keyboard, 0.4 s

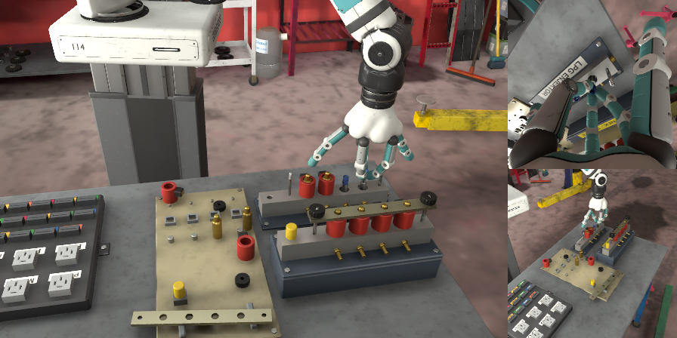R 223 531 746, 0 100 0, 10 0 -99, 8, tips 0 -12 147, 101 -33 139, 7 10 147, -7 9 147, -98 -32 140. Camera 1477, 0 58 82, 100 -1 0

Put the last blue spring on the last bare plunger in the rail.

> f7 z3 thumb 0 -6 2 index -6 2 4 middle 3 5 2 ring -4 5 2 little 0 0 -1
